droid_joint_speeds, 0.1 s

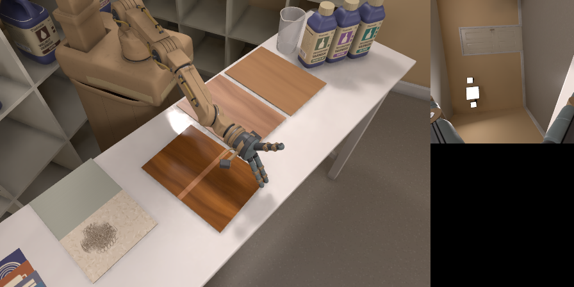R joints 30 83 36 -17 -29 -152, 644 -293 985, 93 -34 -10, -10 3 -99, 106, tips 0 -93 100, 10 93 101, -10 93 101. Torso joints 446. Camera 669 -721 1650, -24 54 -81, 91 41 0

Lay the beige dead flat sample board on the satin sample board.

[-0.27, 0.52, -0.94, 0.19, 0.50, -0.35, 0.00, 0.000, 0.000, 0.000, 0.000, 0.000, 0.000, 0.000, 0.000, 0.000, 0.000]
